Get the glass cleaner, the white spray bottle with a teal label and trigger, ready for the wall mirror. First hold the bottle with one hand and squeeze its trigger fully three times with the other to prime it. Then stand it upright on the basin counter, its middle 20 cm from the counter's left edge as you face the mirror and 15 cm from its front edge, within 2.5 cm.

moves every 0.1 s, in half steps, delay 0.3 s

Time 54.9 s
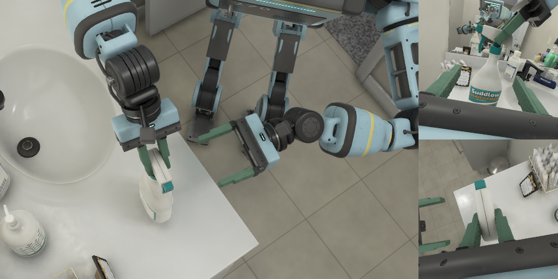C566 R500749338522585453409500458024e451703433 L524758348409500459459500591091e649777380

hold
hold
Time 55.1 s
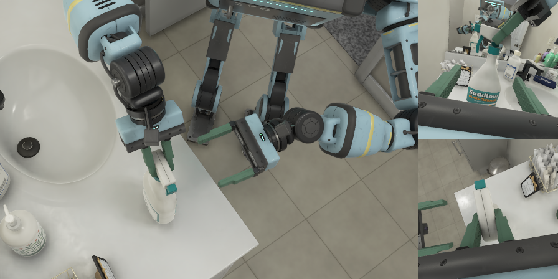C566 R501749338522585452409500459024e451703432 L524759348409500459459500591091e649777380

hold
hold
R499492504
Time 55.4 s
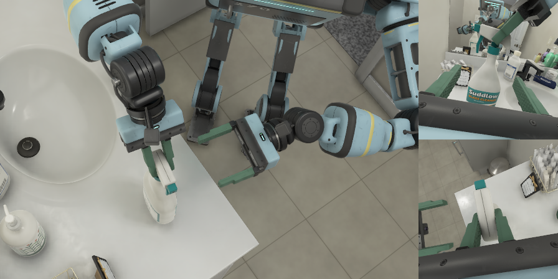C566 R501749338522585452409500458024e451703432 L524758348409500459459500591091e649777380

hold
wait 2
L481494494e479504497
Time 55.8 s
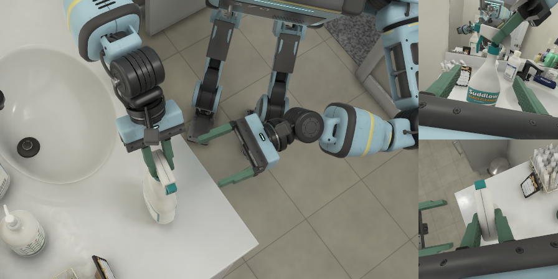C566 R501749338522585452409500458024e451703432 L524758348409500459459500591091e649777380

L461490484e454508494
R500494503 L445490475e436512494
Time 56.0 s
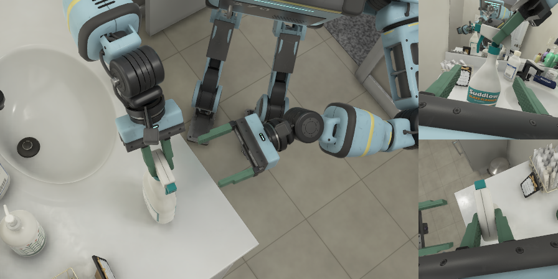C566 R501749338522585452409500458024e451703432 L524759348409500459459500591091e649777380

L434490471e423512496
L433492470e422506498
